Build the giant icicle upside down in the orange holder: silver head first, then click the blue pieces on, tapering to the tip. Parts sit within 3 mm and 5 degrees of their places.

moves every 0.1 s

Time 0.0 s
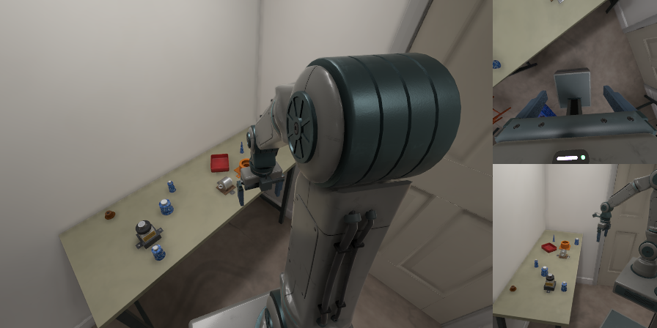C542 R512635354500600499595500531110e524524285

hold
B505500500
B518500500
B534500501
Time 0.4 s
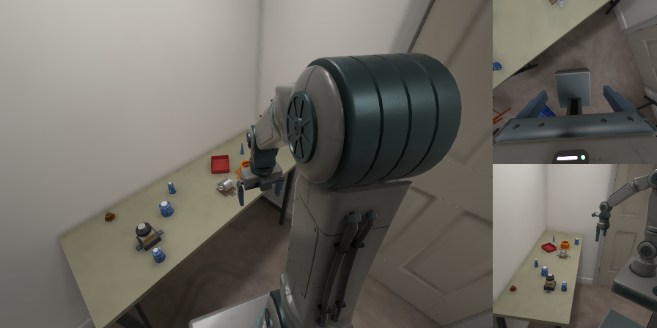C542 R512635354500600500595500531110e524524284

B547500501
B552500501
B550500501
B541500501
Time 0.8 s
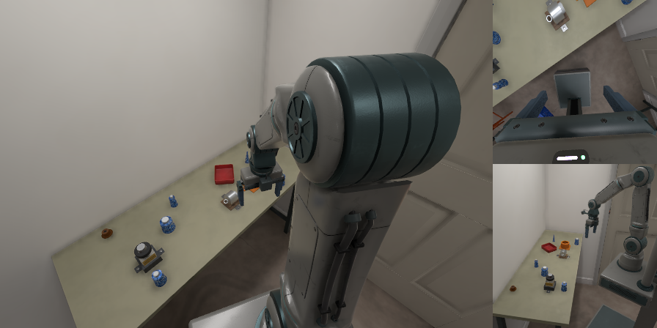C542 R512635354500600499595500531110e525524283

B527500500
hold
hold
hold
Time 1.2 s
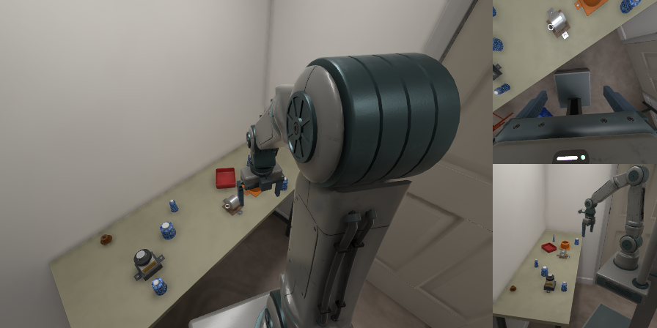C542 R512635354500600499595500531110e523524286

hold
hold
hold
R498505506499502500470
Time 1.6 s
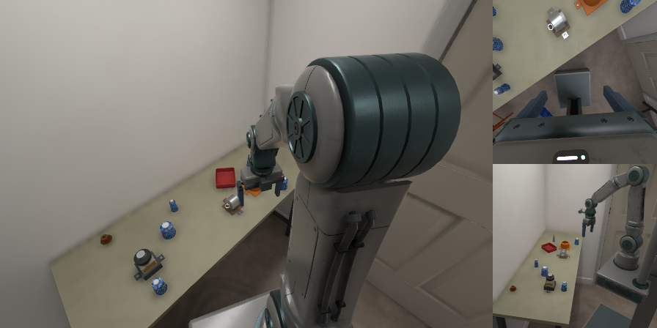C542 R512635354500600499595500531110e524524286

R496510514497505501500
R494515519494509501500
R493516520492512502500
R492516520490514502500
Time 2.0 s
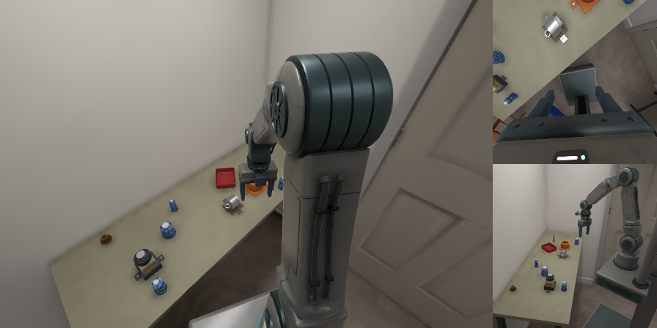C542 R509641362497599490598505517080e521527298

R492516520490515502500
R492517521490515502500
R492517520490515502500
R492516520490515502500
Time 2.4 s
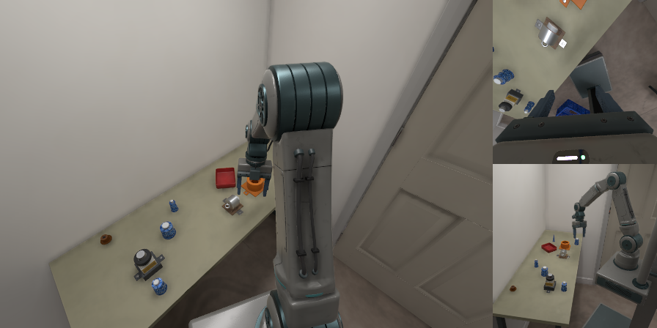C542 R505648370490597476599508494080e519534316

R492516520490515503500
R492516520490515503500
R491517520490515502500
R490517520491515502500
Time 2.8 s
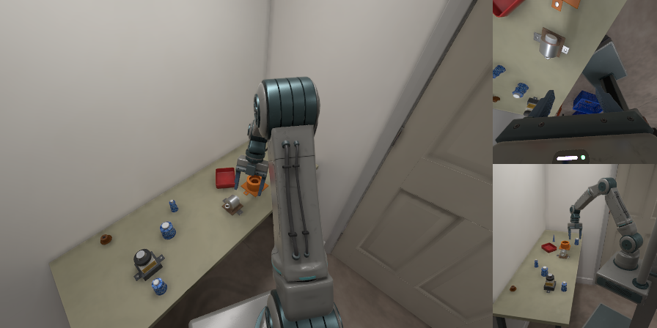C542 R501655379480591465595509471080e518544331

R491517520491515502500
R491517521490515502500
R491517521490515503500
R490518520490515503500
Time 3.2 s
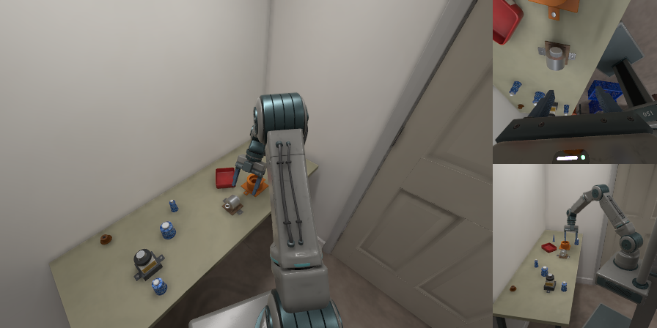C542 R497662388469585457586506450080e518556343

R490517519491515502500
R490518519491514502500
R490519518492513502500
R491522515494510502500
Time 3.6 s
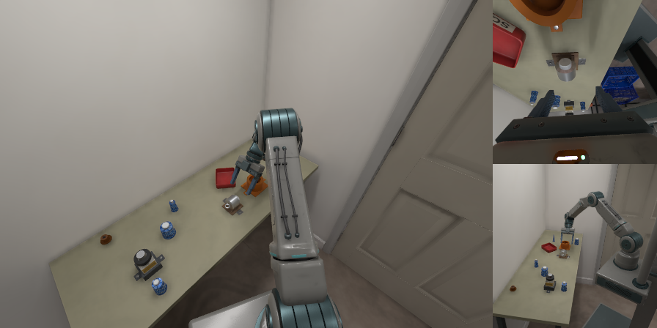C542 R493669396458578453575501433080e519570352

R492522512497505501500
R494517506499502500500
R496510501
R498505499
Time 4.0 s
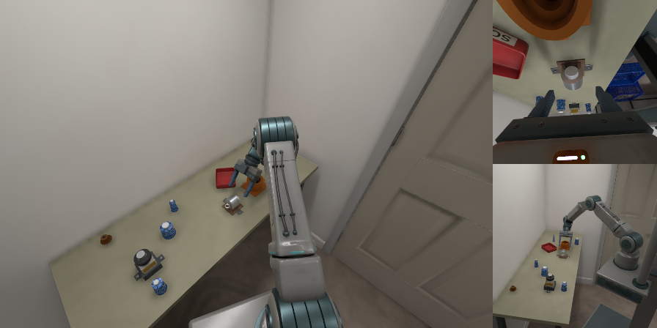C542 R491676398456577453572499431080e519577357

hold
R500501499
hold
hold
hold
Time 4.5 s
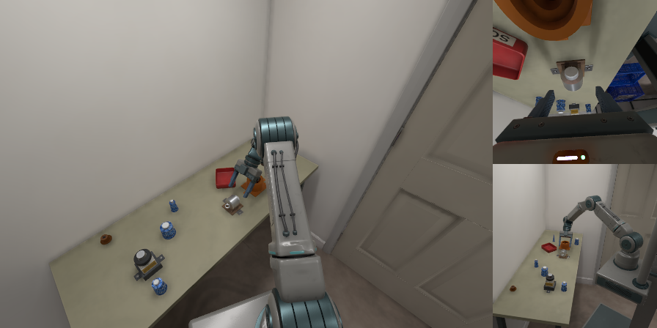C542 R491676398456577453572500431080e519577357

R498507499
R495514498
R493521496
R493523495
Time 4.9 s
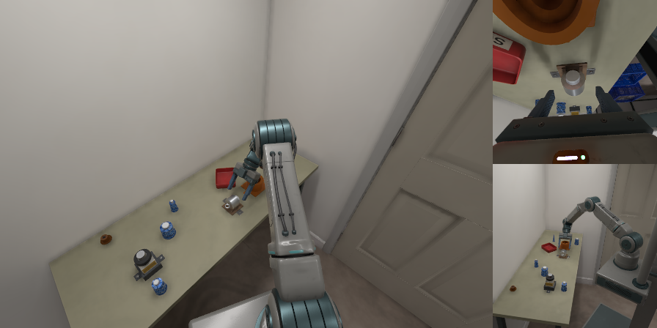C542 R489681397456577453572500431080e518580358

R494521495
R496516496
R497513496
R498511497
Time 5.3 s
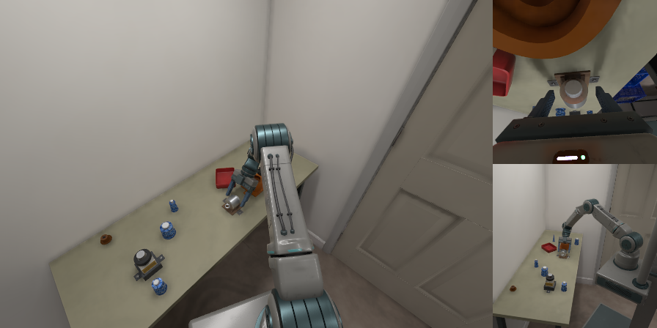C542 R487689395456577453572500431080e517584359

R499507499
hold
R500500500
R500499500500500500460
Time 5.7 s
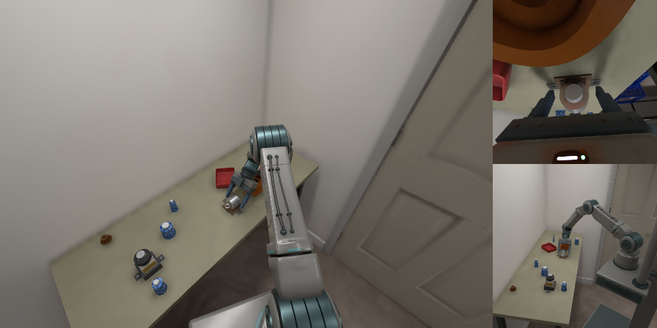C542 R487691395456577453572500431080e517585360

R500500500500500500460
R500500500500500500460
R500500500500500500490
R500499500500500500490
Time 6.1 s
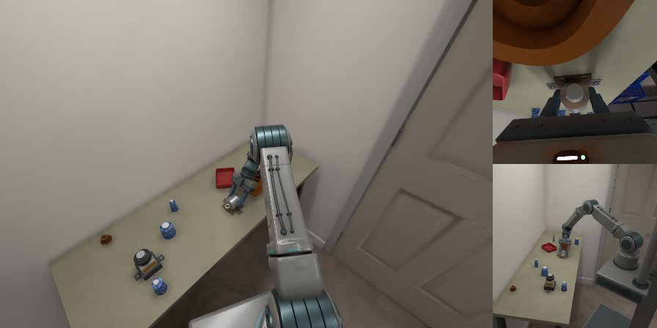C542 R487690395456577453572500431052e517585360

R500495500500500500490
R500490500
R501486500
R501485501501501500500
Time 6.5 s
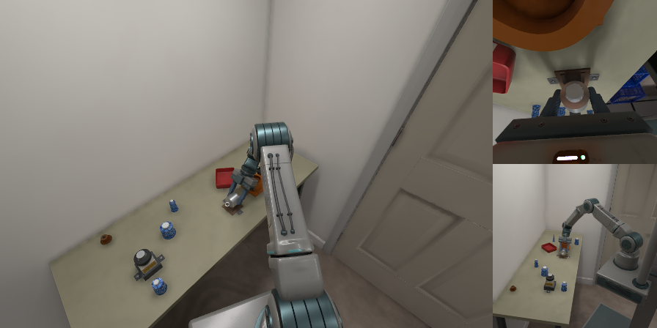C542 R487686395456577454572500431052e517582359

R503486503502501497500
R504488505505501494500
R505489507508502490500
R506489508510502487500
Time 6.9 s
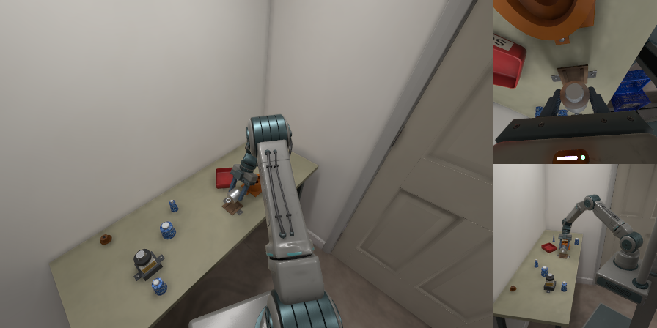C542 R489682397463585462570498429052e514575355

R508490510511502485500
R508491510511503485500
R509491511512503485500
R510490511512503485500
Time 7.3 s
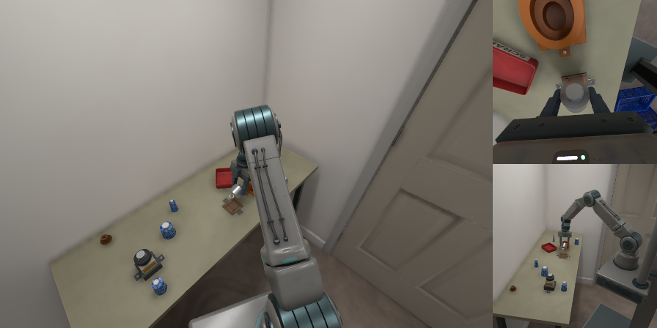C542 R492678401482596478566495425052e506566348

R510491512512503485500
R510492512511503485500
R510492512511502485500
R511492512512502485500
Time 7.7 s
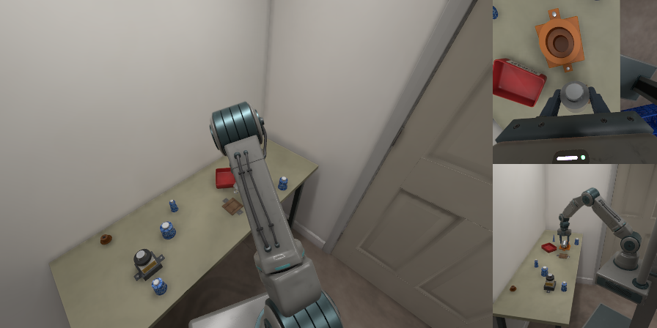C542 R497675406503600494562493422052e496562342

R511491513512503485500
R511491513512503485500
R511492513511503485500
R511492512511503485500
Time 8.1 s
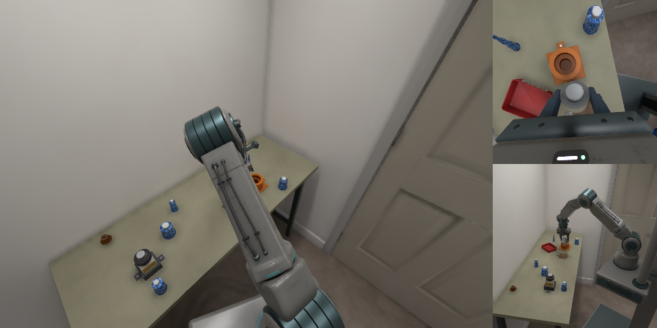C542 R502672412525596510557494418052e485562336

R510493512512502484500
R510493512512502484500
R510492513511503485500
R511492513511503485500
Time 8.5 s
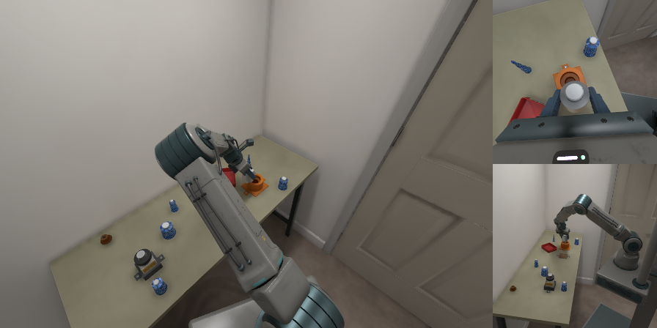C542 R507669417546586523552495415052e471569331

R511493512512503485500
R510494512512502485500
R510497512511502486500
R509500511509502488500
